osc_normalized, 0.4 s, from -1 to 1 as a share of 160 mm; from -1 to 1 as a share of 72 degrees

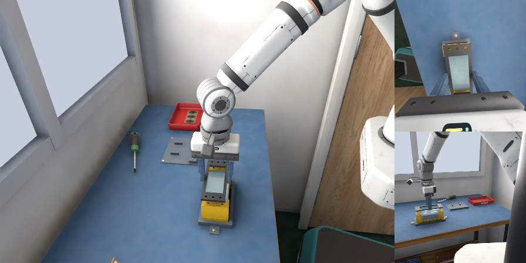R 519 351 890, 0 -1 -100, 96 29 0, 57. Camera 318 852 1371, 38 -76 -54, -90 -43 -3

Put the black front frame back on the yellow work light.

[-0.020, -0.005, -0.022, 0.000, 0.000, 0.000, 0.05]
